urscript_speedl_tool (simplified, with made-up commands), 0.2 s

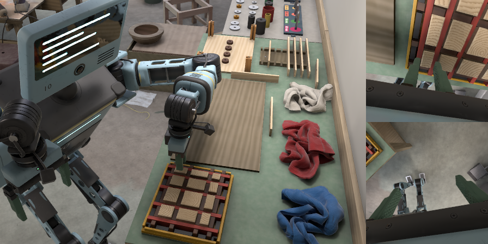R -308 658 566, 0 100 0, -60 0 -80, 110. L -11 846 863, 1 100 0, -24 0 -97, 28. Base. Camera 930, 0 62 78, 100 1 0

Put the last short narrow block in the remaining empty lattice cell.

right: speedl(in_tool([0.000, 0.000, 0.000, 0.00, 0.00, 0.00]), a=5)
right: rq_move(0)
left: speedl(in_tool([-0.055, -0.044, -0.170, 0.00, 0.00, 0.00]), a=5)
left: rq_move(117)
set_base([0.000, 0.000, 0.00])
